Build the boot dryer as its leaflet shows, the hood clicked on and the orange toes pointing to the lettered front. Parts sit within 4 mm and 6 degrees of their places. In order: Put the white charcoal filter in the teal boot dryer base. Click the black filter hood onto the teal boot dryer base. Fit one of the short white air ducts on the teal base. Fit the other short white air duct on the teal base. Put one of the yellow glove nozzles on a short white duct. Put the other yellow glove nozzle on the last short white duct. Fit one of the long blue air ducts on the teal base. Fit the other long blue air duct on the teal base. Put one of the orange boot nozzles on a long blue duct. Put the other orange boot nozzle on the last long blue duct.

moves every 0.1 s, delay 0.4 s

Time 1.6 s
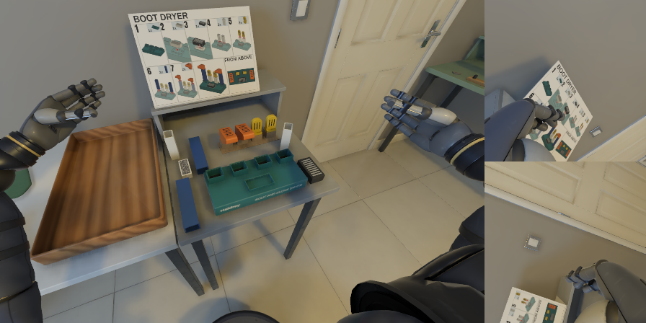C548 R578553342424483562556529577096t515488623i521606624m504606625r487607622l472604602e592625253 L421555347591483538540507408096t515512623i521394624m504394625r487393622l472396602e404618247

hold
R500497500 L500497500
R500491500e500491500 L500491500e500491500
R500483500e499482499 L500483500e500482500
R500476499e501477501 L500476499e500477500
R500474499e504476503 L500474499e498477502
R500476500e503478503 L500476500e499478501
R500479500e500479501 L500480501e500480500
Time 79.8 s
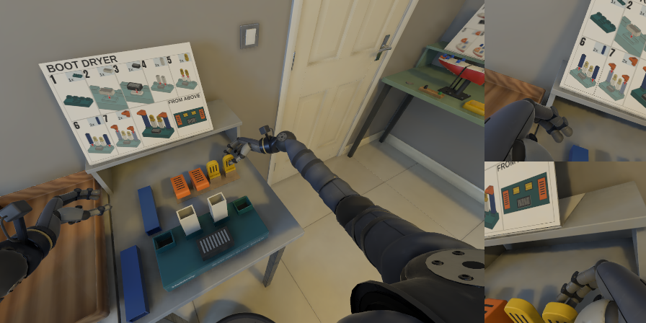C548 R489638383427558463453499588020t516531625i522566626m504566627r490540566l478539560e570611308 L408613320550557565580500440045t515483624i523423626m506423625r490460566l478461560e376595199

Rt500509497i500492497m500492496
Rt500510496i499491496m501491495
Rt499512496i499490496m501491495
Rt500515495
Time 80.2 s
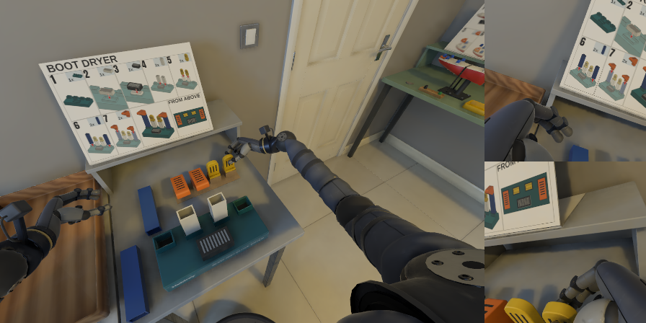C548 R489638383427558463453499588013t516532625i521560626m504560626r490540566l478539560e570611308 L408613320550557565580500440045t515483624i523423626m506423625r490460566l478461560e376595199

hold
hold
hold
hold
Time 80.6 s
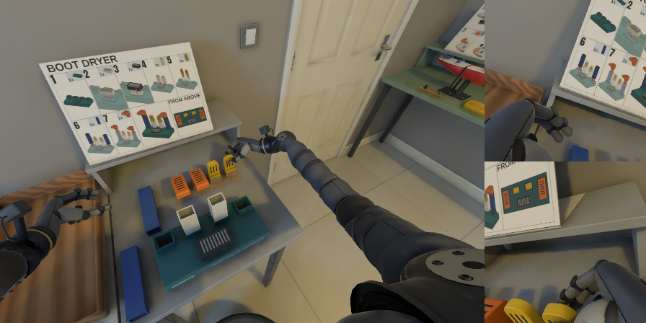C548 R489638383427558463453499588011t515531625i521558625m504558625r490540566l478539560e570611308 L408613320550557565580500440045t515483624i523423626m506423625r490460566l478461560e376595199

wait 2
R501499500500500501500
R502498500499500502500
R501491500
R500483500
R500475499
R501471497e513491504
R500465489501500499500
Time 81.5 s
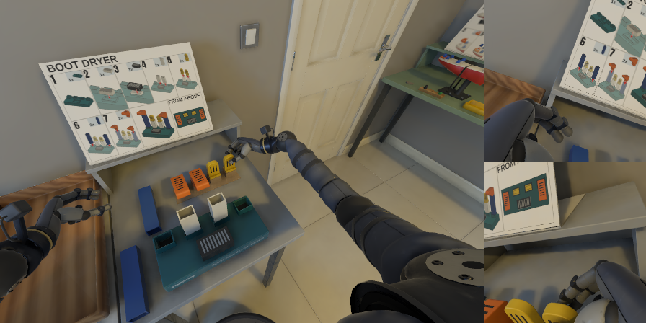C548 R489638383427557462453499588011t515532625i521558625m504558625r490540566l478539560e570611308 L408613320550557565580500440045t515483624i523423626m506423625r490460566l478461560e376595199

R499462478501499498500
R496463467501499497500
R492465460501499496500
R488469455501499496500
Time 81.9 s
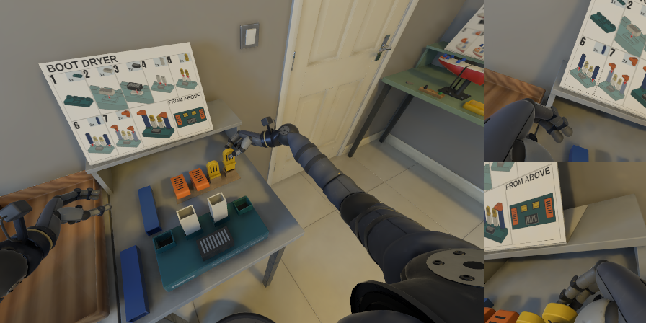C548 R489628382426556462454499589011t515532625i521558625m504558624r490540566l478539560e573609309 L408613320550557565580500439045t515483624i523423626m506423625r490460566l478461560e376595199

R484471453501499496500
R481474451501499497500
R478476450501499497500
R476478450501499496500
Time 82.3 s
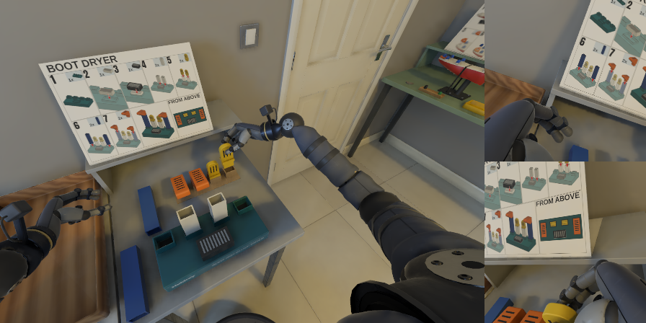C548 R487613369429561463453499588011t515532625i521558625m504558624r490540566l478539560e583605307 L408613320550557565580500439045t515483624i523423626m506423625r490460566l478461560e375595199

R475480450501499497500
R474484451500499498500
R475488452500500499500
R478494457
